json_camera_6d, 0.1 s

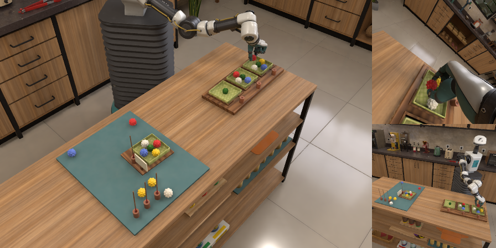R 345 -344 1795, 0 71 71, 66 -53 53, 14, tips 15 27 124, 15 66 125, 7 44 64, -10 42 58, -22 42 52. Base. Camera 1095, 0 -71 -71
{"arm": {"position": [0.345, -0.344, 1.795], "rotation": [-0.753, -0.466, 0.465, 0.658, -0.531, 0.533], "gripper": 0.014, "thumb": [0.015, 0.027, 0.124], "index": [0.015, 0.066, 0.125], "middle": [0.007, 0.044, 0.064], "ring": [-0.010, 0.042, 0.058], "little": [-0.022, 0.042, 0.052]}, "base": [0.000, 0.000, 0.000]}

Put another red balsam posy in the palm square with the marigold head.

{"arm": {"position": [0.345, -0.331, 1.808], "rotation": [-0.753, -0.465, 0.466, 0.658, -0.532, 0.532], "gripper": 0.000, "thumb": [0.015, 0.033, 0.123], "index": [0.016, 0.059, 0.124], "middle": [0.007, 0.045, 0.064], "ring": [-0.010, 0.042, 0.057], "little": [-0.022, 0.042, 0.052]}, "base": [0.000, 0.000, 0.001]}
